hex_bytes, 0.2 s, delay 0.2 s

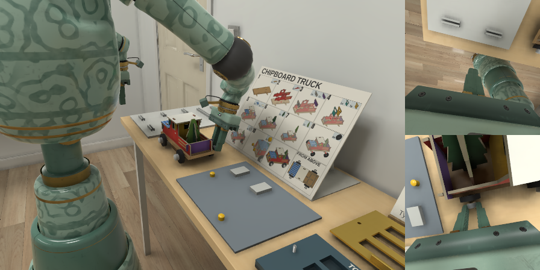R 47 419 896, -27 95 -14, -48 0 88, 19. L -306 326 1101, -1 100 1, 45 1 -89, 0. Base. Camera 450, 0 39 92, 100 0 0

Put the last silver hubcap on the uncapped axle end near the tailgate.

800800800800800800FFF800800800800800800FF5800800800
